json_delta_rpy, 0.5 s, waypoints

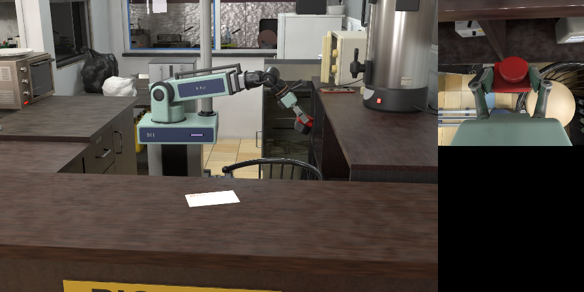R 201 598 276, 4 65 -76, 100 -5 0, 69. Base. Camera 2226 312 784, -95 -4 -30, -4 100 -1

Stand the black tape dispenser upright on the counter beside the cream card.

{"arm": {"position": {"x": 187.9, "y": -41.3, "z": 87.3}, "rotation": {"roll": 2.2, "pitch": -0.3, "yaw": -15.2}, "grip": 0.62}}
